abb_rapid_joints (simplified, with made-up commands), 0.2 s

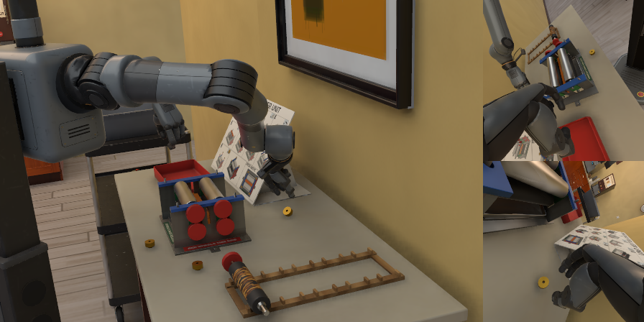R joints 37 88 -70 112 82 -15 -48, 542 -331 71, 42 -17 -89, 32 95 -3, 38, tips 17 20 123, 26 74 124, 6 74 125, -13 40 67. L joints 69 55 -72 126 79 -65 -23, 449 17 191, 23 26 -94, 22 93 31, 20, tips 17 -21 108, 26 -71 109, 6 -44 75, -13 -40 67. Torso joints 767. Base. Camera -698 -1267 666, 72 63 -31, 64 -77 -8
T_ROB_R: MoveAbsJ [37.5,87.7,-70.5,112.5,81.8,-14.6,-47.7], v10, fine, tool0;
T_ROB_R: g_MoveTo 37.6;
T_ROB_R: Set_thumb [16.5,19.8,123.3];
T_ROB_R: Set_index [26.0,73.8,124.4];
T_ROB_R: Set_middle [5.6,74.0,124.8];
T_ROB_R: Set_ring [-13.1,40.4,66.7];
T_ROB_L: MoveAbsJ [68.8,54.8,-72.4,126.0,79.3,-65.1,-22.5], v10, fine, tool0;
T_ROB_L: g_MoveTo 19.6;
T_ROB_L: Set_thumb [17.0,-21.1,107.7];
T_ROB_L: Set_index [26.2,-70.9,109.0];
T_ROB_L: Set_middle [5.6,-43.6,74.6];
T_ROB_L: Set_ring [-13.1,-40.5,66.8];
Set_torso [767.2];
Set_base [0.0,0.0,0.0];

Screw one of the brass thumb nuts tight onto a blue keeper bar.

T_ROB_R: MoveAbsJ [31.2,87.5,-64.5,111.4,104.9,-10.1,-77.9], v150, fine, tool0;
T_ROB_R: g_MoveTo 37.3;
T_ROB_R: Set_thumb [16.6,19.7,123.3];
T_ROB_R: Set_index [25.8,73.8,124.3];
T_ROB_R: Set_ring [-13.5,40.4,66.8];
T_ROB_L: MoveAbsJ [68.8,54.7,-72.5,125.9,79.4,-65.1,-22.6], v10, fine, tool0;
T_ROB_L: g_MoveTo 19.5;
T_ROB_L: Set_thumb [17.0,-21.2,107.7];
T_ROB_L: Set_index [26.4,-70.9,108.9];
T_ROB_L: Set_middle [5.6,-43.8,74.4];
T_ROB_L: Set_ring [-13.2,-40.2,66.4];
